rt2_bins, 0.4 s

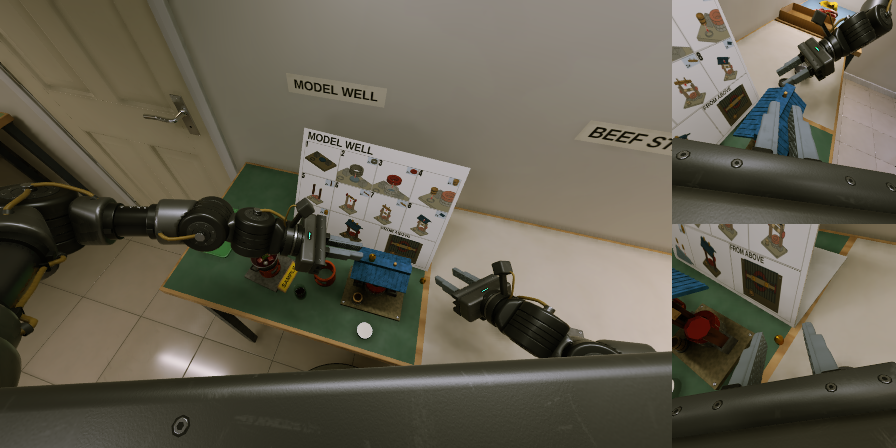R 366 -288 95, 74 30 -61, 37 -93 -1, 41. L 385 -57 213, -5 -94 -35, -100 5 1, 12. Base. Camera 121 -3 709, 56 -3 -83, -5 -100 0

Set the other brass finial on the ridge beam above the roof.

0 132 144 109 127 130 119 159 121 150 126 174 124 149 140 128 128 128
